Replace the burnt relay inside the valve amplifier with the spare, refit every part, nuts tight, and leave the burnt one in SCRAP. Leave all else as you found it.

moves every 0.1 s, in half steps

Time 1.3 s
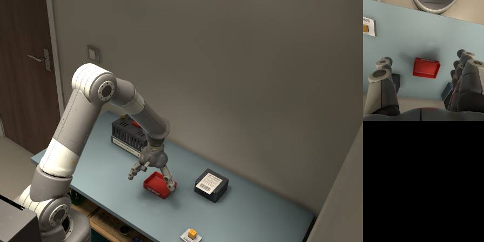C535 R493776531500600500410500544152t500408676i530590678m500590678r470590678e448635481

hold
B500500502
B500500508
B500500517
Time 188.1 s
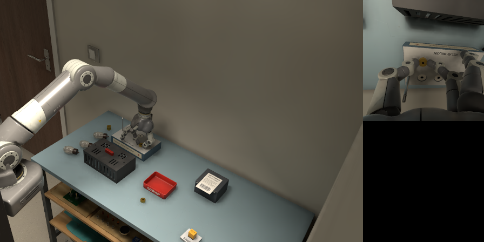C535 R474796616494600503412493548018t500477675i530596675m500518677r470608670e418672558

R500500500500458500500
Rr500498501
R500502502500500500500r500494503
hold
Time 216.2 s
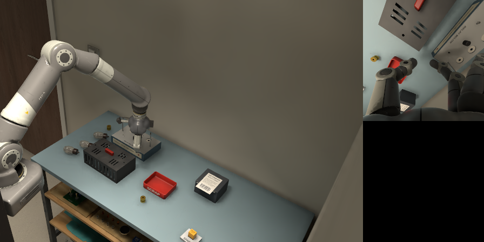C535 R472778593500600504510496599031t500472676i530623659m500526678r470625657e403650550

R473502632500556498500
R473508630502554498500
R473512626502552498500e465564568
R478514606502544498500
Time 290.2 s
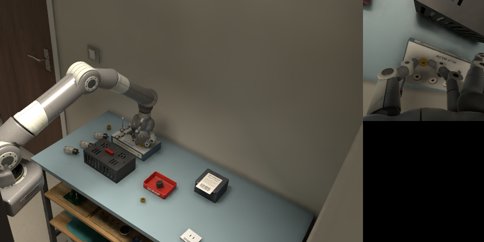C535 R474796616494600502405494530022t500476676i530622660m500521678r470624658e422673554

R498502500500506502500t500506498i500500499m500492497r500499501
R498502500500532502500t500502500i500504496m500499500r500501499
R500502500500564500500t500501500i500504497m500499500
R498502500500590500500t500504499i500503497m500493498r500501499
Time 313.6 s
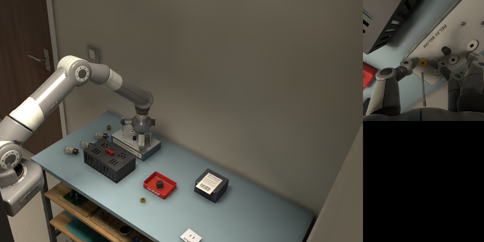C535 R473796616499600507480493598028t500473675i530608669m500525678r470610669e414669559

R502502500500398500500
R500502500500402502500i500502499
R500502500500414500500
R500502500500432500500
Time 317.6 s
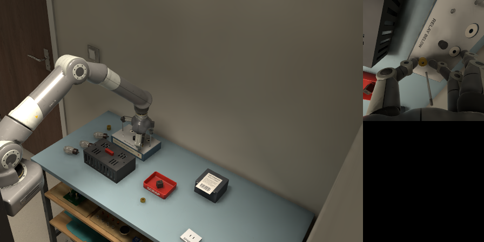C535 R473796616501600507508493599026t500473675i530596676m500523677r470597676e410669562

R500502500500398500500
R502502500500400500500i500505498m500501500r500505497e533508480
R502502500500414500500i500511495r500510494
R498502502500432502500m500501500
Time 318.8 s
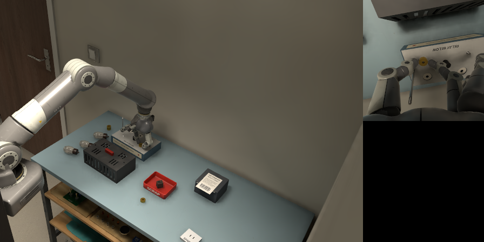C535 R474796616496600505433493574023t500475676i530624658m500521679r470624658e419671556

Rt500504499i500499501m500493498r500499500
Rt500509497i500494505m500487495r500496504
Rt500512496i500493506m500482493r500493506
Ri500492506m500484494r500492506
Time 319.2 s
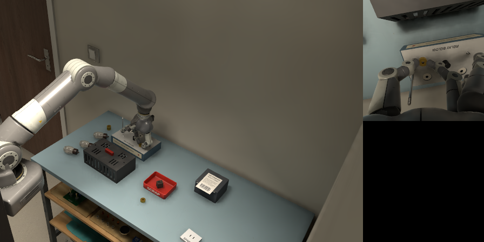C535 R474796616496600505433493574016t500478675i530618662m500517677r470619662e419671556

R500500500500506502500i500492506r500492506
R500500500500530502500i500492506r500492506
R498502500500560500500i500492505r500492505
R498502500500584498500i500492505r500492505
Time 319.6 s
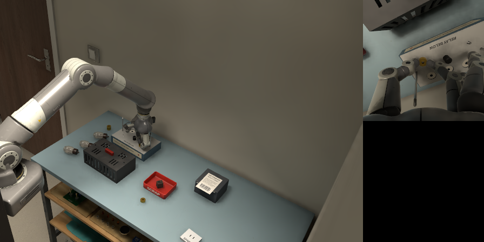C535 R474796616497600506459493591016t500478675i530608669m500517677r470609669e417670557

R498502500500598500500i500492505r500492505
R498502500500604500500i500492505r500492505
R500502500500606500500i500492504r500492504
R504502501500606500500e453510536
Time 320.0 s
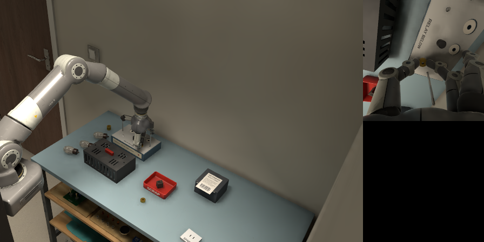C535 R473796616502600507536493593013t500479675i530598675m500515676r470599675e409669562

R502504500500604500500t500508497m500489496
R500506500498590500500t500504499i500501499m500498500r500501499
R500508500498572500500t500502500i500507496r500506497
R502510498498542500500i500510495r500509495
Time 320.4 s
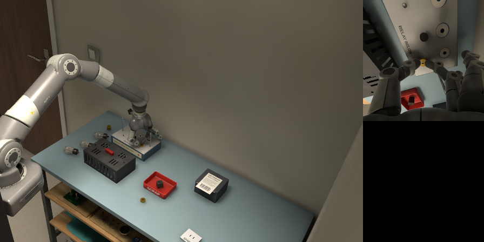C535 R473795617506600504583493555010t500480674i530601673m500513675r470601673e400672569

Ri500509495m500498500r500509495
Rt500502500i500506497
hold
R503510496500500500500i500501499m500499501
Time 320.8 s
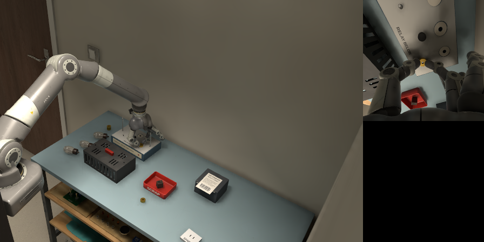C535 R473795617506600504584493553009t500480675i530609669m500513675r470608669e399672570

Rt500499500i500504497m500502501r500505497
Rt500494501i500511492m500509503r500512492
R503510496t500491501i500514490m500513503r500514489
Rt500491501i500512491m500515503r500511491
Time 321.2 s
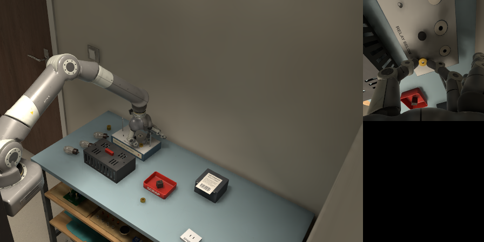C535 R474796616506600504585493553023t500475675i530621660m500521677r470620661e400672570

Rm500512502
Rm500504501
R498500500
Rt500497501m500499500
R500496500t500497501
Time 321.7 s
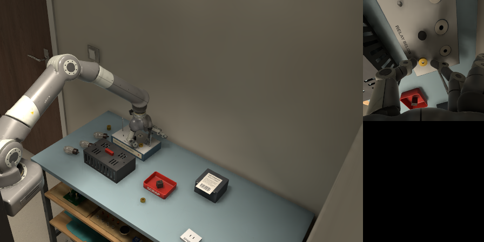C535 R474796616506600504585493553033t500471676i530624658m500528678r470624657e400673570

R500488500
R500470500t500499500
R497454504t500501500
R482438518500496500500
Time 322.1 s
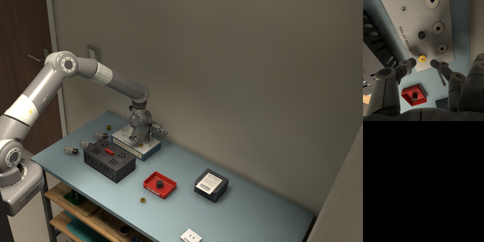C535 R473789617506600504584493553034t500470676i530624658m500528678r470624657e398669568

R461430535498492500500
R440432559498486500500
R422442574500482500500
R412456585500480500500
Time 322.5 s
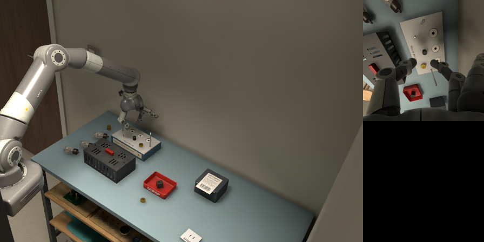C535 R459775630506600505578492562033t500471676i530624658m500527678r470624657e389663568

R408468587498480500500
R406484588498478502500
R408502589500478502500e462528527
R412526585500480500500
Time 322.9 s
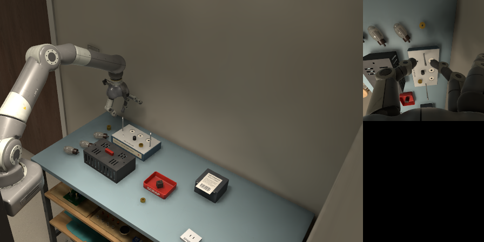C535 R438773650505600505567493574033t500471676i530624658m500527678r470624657e380666573

R417552578500482500500
R433580562502486500500
R456594543502490500500
R479582521
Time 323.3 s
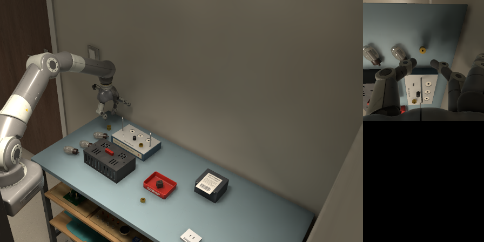C535 R425790662504600504559494581033t500471676i530624658m500527678r470624657e376679580

R495558507
R502530500
hold
hold
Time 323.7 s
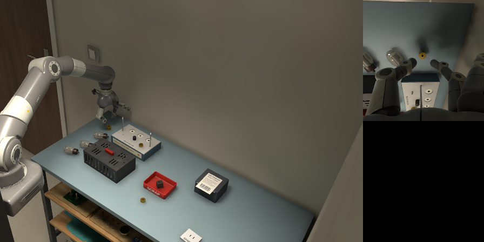C535 R425796662504600505559493580033t500471676i530624658m500527678r470624657e377684582

hold
hold
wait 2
R500516500
R500532502500498500500
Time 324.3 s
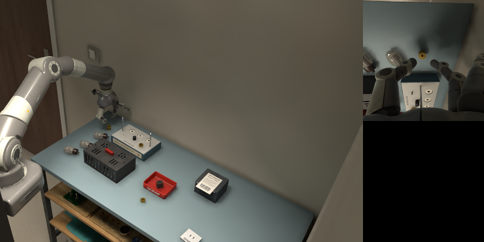C535 R425797662504600506559493580033t500471676i530624658m500527678r470624657e377684582

R500542502
R500542502502500500500
R500534498
R500522498
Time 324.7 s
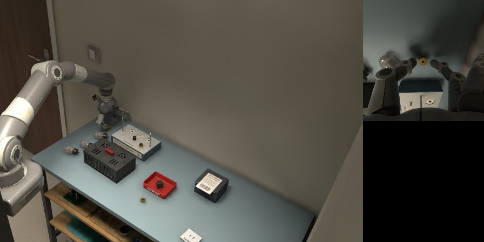C535 R425805662504600506559493581033t500471676i530624658m500527678r470624657e378689584

R500512500
hold
hold
hold
Rt500506500m500494500
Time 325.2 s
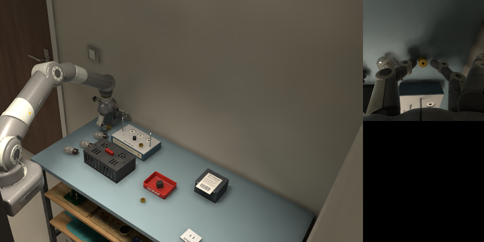C535 R425807663504600506559493581033t500471676i530624658m500527678r470624657e378690584

hold
Rm500494500
Rt500506500m500494500
Rt500503499i500500499m500496499
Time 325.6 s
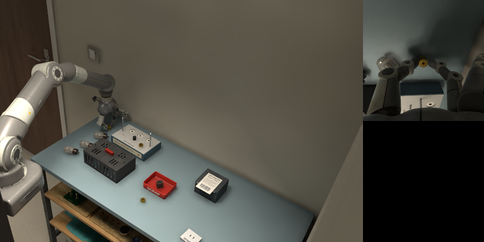C535 R425807662504600506559493581021t500477676i530624658m500521678r470624657e378690584

Rt500506498i500498502m500492497r500495504
Rt500508497i500494505m500488495r500493506
Ri500493506r500492506
R500494500i500491507r500492506
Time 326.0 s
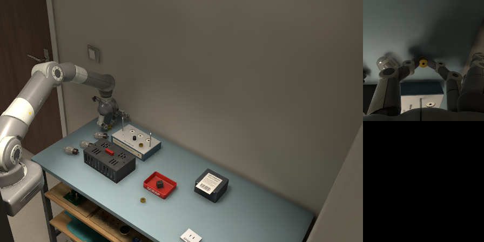C535 R425807663504600506559493581017t500478676i530617663m500519678r470618662e378690584

R500488500i500492506r500492506
R500472498r500492505
R503452496500498500500i500496502r500492505
R512426485500494500500r500492505
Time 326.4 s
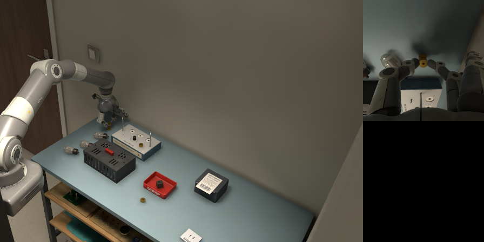C535 R425801662504600506558493581017t500478676i530609670m500519677r470608669e378686582

R529402465500488500500i500497502r500492505e502426472
R543390449498480500500i500493504r500492505
R552388438498476500500
R559396431498476502500i500497502r500496502
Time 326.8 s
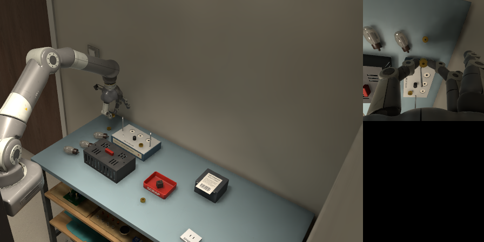C535 R433779652504600507547492588017t500478676i530602673m500519677r470599675e380668574

R562400425498474502500i500497501
R560418429498474500500
R553444436498476500500
R540488453498482500500i500497501r500499500
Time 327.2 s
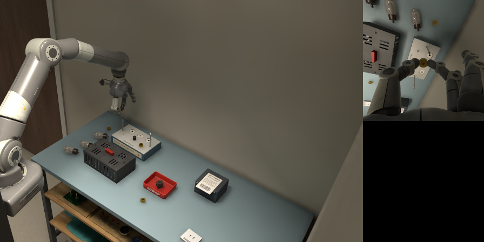C535 R446761637502600508529492595017t500478676i530599674m500519677r470597676e386654562

R523540477498490500500i500496502
R507580493
R500602500i500497501r500499500
R500596500e510544532
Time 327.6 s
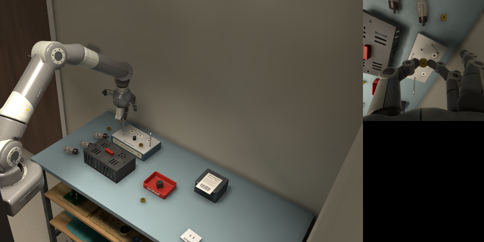C535 R449776634502600507524493597017t500478676i530595676m500519677r470595676e390659565

R500574498
R500544500
R500520498
hold
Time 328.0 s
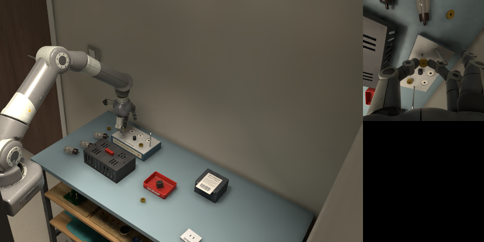C535 R449787634502600507525493597017t500478676i530594676m500519677r470595676e391664568

hold
hold
hold
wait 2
R498516502
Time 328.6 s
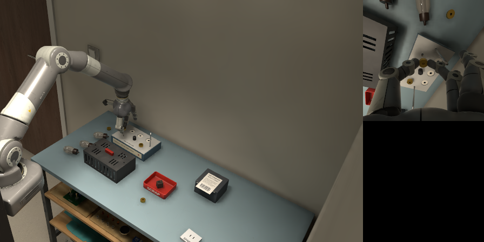C535 R449787634502600507525493597017t500478676i530594676m500519677r470595676e391664568

R496532501
R496536499
R500528500
R500520498
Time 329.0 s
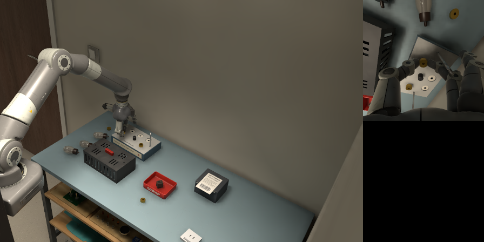C535 R448794634502600507525493597017t500478676i530594676m500519677r470595676e392668570

R500516498
R500510500
hold
hold
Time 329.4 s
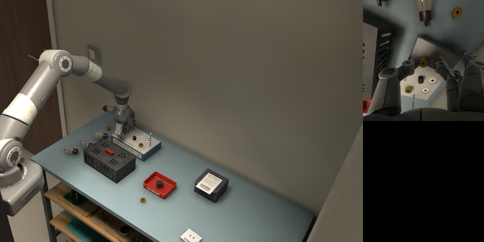C535 R448796634502600507525493597017t500478676i530594676m500519677r470595676e393669571

hold
hold
hold
R498498502
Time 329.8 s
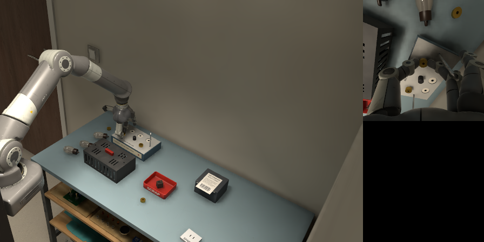C535 R448796634502600507525493597017t500478676i530594676m500519677r470595676e393669571

R498498502500500502500
hold
R500500500500500500500
hold
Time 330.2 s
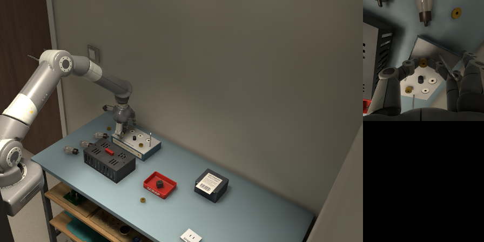C535 R448796634501600507525493597017t500478676i530594676m500519677r470595676e393669571

hold
R500504500
R500506500500518500500
R500504500500550500500
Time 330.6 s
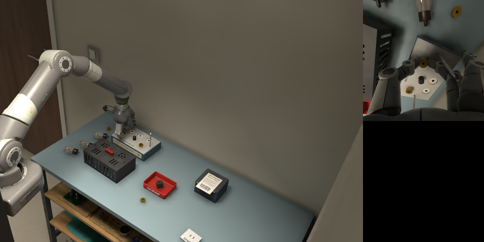C535 R448796634502600507530493595017t500478676i530594676m500519677r470595676e392669571

R498502502500578500500t500508497m500489497
R498502502500598500500
R498502500500608500500e448528529
R498502500500610500500
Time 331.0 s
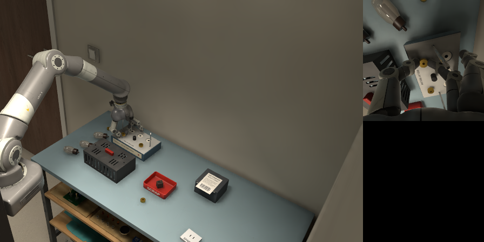C535 R448796634505600504584493554017t500479675i530594676m500519678r470595676e383673576

R498500502500610500500t500506498m500490497
R500500502500610500500t500505499m500491497
R500500500500610500500t500504499i500501500m500493497r500501500
R498500500500610500500t500503499i500504499m500494498r500503499
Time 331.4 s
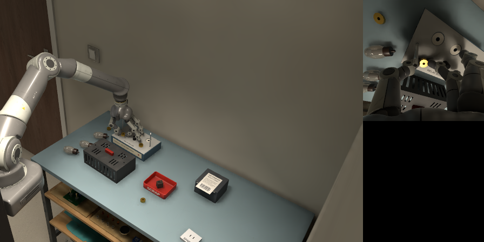C535 R448796634506600498596494472018t500479675i530595676m500520678r470595676e375681581

R498500500500600500500i500506497m500495498r500506497
R498500500500586500500i500507496m500493498r500507496e482540516
R500500500500560500500t500504499i500504497m500491497r500505498
R500500500498526500500t500505498i500499500m500490496r500499500
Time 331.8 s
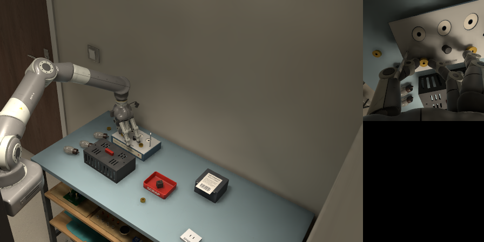C535 R448796634504600495560494420018t500479675i530602673m500520678r470602673e371689584

Ri500496502r500495502
Ri500495503m500490497r500494503
Rt500507498m500488496
R498500500500498500500t500504499i500499500m500494498r500499500
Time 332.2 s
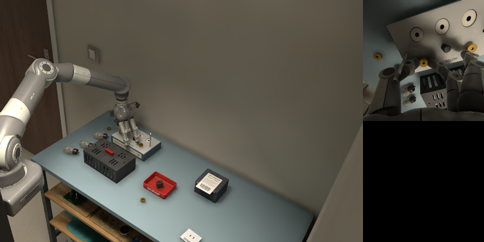C535 R448796634504600494558493419017t500479675i530597675m500520678r470597675e371690585

R498498500500494500500t500499500i500503498m500500499r500502499
R498498500500476500500t500498500i500503498m500502500
R500498500500448500500t500497500m500502500
R500498498500424500500t500496500m500503500
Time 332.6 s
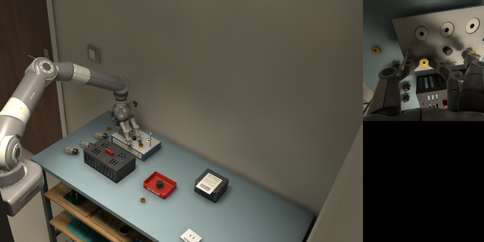C535 R448796634505600495573493432022t500477675i530599674m500522678r470599674e372687584

R500500500502404500500t500496500m500503500
R500500500502394500500
R502500498500392500500
R500500498500392500500
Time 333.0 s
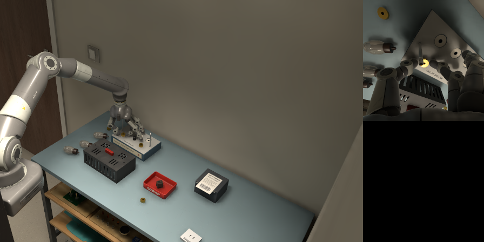C535 R448796634507600500600493503028t500474675i530599673m500525678r470599674e377678580

R500500500500392500500
R500500500500392500500t500499500e537472477
R502500498500394500500
R502500498500402500500
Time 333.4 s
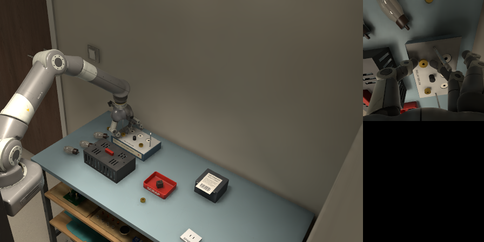C535 R448796634504600505565493576029t500474675i530599673m500525678r470599674e386671574

R502500500500414500500
R500500500500440500500
R500500500500474500500i500505498r500505497
hold
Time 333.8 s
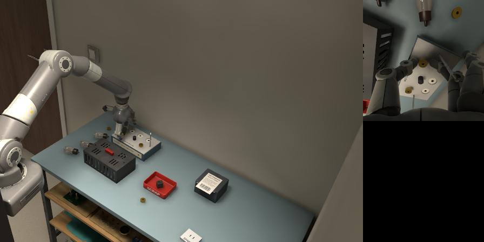C535 R448796634502600507524493597029t500473675i530601673m500525678r470600674e393669571

Rr500504498
hold
hold
Rt500503501i500520485m500496500r500521485
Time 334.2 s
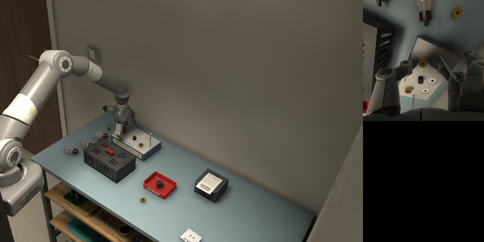C535 R448796634502600507525493597029t500473675i530605671m500525678r470605671e393669571

Rm500495500
Rt500504500i500516488m500495500r500516488
Rt500502499m500498499r500505496
Rt500505499i500499501m500493498r500498502
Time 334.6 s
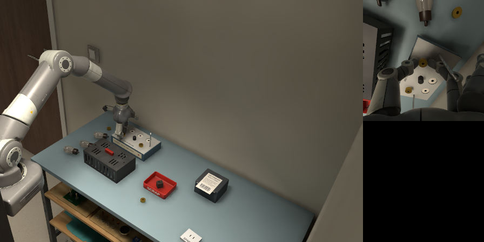C535 R448796634502600506525493597021t500476676i530625657m500520678r470624657e393669571

Rt500508498i500494505m500489496r500493506
R500500500500506500500t500510497i500493506m500486495r500493506
R500500500500532500500i500492506r500492506
R500500500500564500500t500509497i500492506r500492506
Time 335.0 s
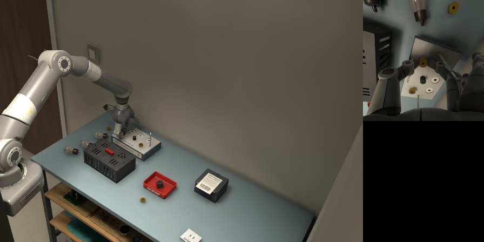C535 R448796634503600506541493591017t500478675i530616664m500518677r470616664e391670572

R498502500500590500500i500492506r500492506
R498502500500604500500i500492505r500492505
R500500500500608498500i500492505r500492505e446530529
R500500500500608498500i500492505r500493504
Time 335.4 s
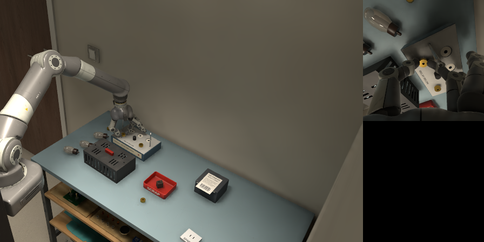C535 R448796634506600502594493535017t500478675i530606670m500519677r470606671e382674577

R498500500500610500500i500492505r500493504
R498500500500610500500i500491504m500486495r500494503
R498500500500610500500
R498500498500608500500i500495502r500496502
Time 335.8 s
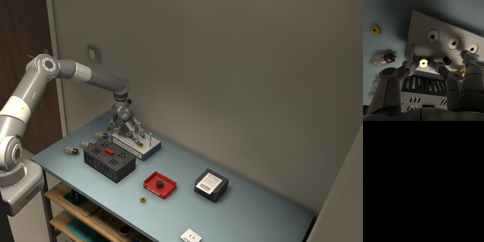C535 R448796634506600497588493453017t500479675i530596675m500519677r470599674e374683582

R498500500500594500500
R498500500500576500500r500496501e484536514
R496500499500542500500
R496500499500514500500
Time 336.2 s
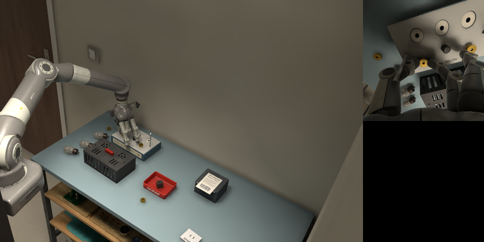C535 R449796634504600495558493419017t500479675i530595676m500519677r470595676e371690585

hold
hold
R496498499500494500500t500506498m500489496
R496498497500486500500t500502499m500496499
